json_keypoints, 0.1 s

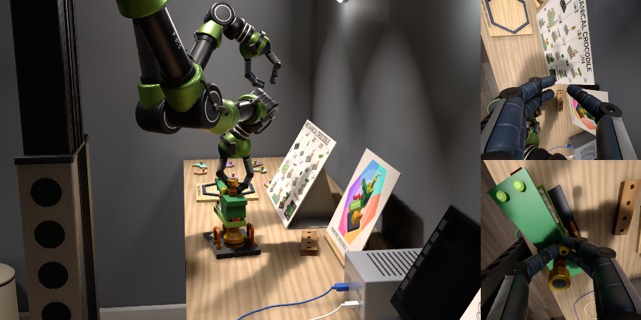R 309 260 176, 1 0 -100, 98 -19 1, 3, tips 0 -10 144, 12 10 145, -12 12 145. L 422 460 444, 33 23 -91, 93 -26 27, 18, tips 0 18 145, 12 -17 146, -12 -17 147. Base. Camera 165 -1448 650, 9 97 -23, 100 -9 -1
{"right": {"points": [307.7, 260.3, 295.8, 297.3, 262.7, 175.7, 320.3, 258.2, 175.9], "thumb": [0.0, -9.8, 144.1], "index": [11.5, 9.8, 145.3], "middle": [-11.5, 11.5, 145.2]}, "left": {"points": [381.9, 432.0, 553.5, 439.1, 455.1, 448.8, 404.0, 464.9, 438.6], "thumb": [0.0, 17.9, 145.5], "index": [11.5, -16.9, 146.2], "middle": [-11.5, -17.0, 146.8]}, "base": [0.0, 0.0, 0.000]}

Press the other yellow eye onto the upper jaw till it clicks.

{"right": {"points": [308.8, 260.5, 291.5, 297.3, 263.0, 171.4, 321.3, 258.3, 171.5], "thumb": [0.0, -11.4, 144.1], "index": [11.5, 11.2, 145.2], "middle": [-11.5, 13.0, 145.1]}, "left": {"points": [383.3, 433.4, 552.9, 440.5, 456.5, 448.2, 405.4, 466.3, 438.1], "thumb": [0.0, 17.1, 145.6], "index": [11.5, -16.3, 146.2], "middle": [-11.5, -16.1, 146.1]}, "base": [0.0, 0.2, 0.000]}
